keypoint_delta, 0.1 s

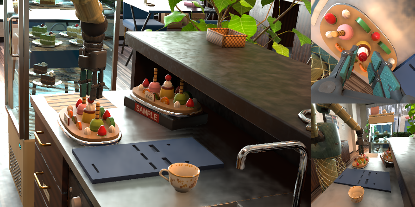R -174 526 1651, 0 100 0, 78 0 -63, 34. Base. Camera 657, 2 31 95, 100 -8 0

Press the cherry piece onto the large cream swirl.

R498472490501499501498499497
